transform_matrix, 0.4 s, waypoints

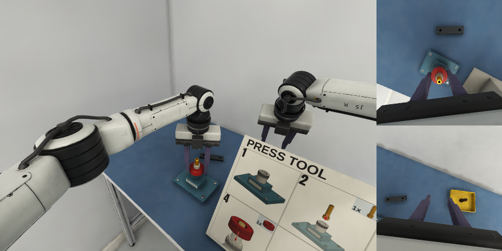R 669 -242 1010, 40 -15 -90, -35 -94 0, 55. L 591 19 939, 0 0 -100, 1 -100 0, 49. Base. Camera 158 8 1392, 84 8 -54, 9 -100 0
right matrix: 0.846 -0.347 0.404 0.669 -0.312 -0.938 -0.152 -0.242 0.432 0.002 -0.902 1.010; gripper: 0.055
left matrix: 1.000 0.008 0.003 0.591 0.008 -1.000 0.002 0.019 0.003 -0.002 -1.000 0.939; gripper: 0.049
base: 0.000 0.000 0.000

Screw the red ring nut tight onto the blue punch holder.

right matrix: 0.847 -0.347 0.404 0.669 -0.312 -0.938 -0.151 -0.242 0.431 0.002 -0.902 1.010
left matrix: 0.891 -0.453 0.003 0.592 -0.453 -0.891 0.000 0.018 0.003 -0.002 -1.000 0.937; gripper: 0.060
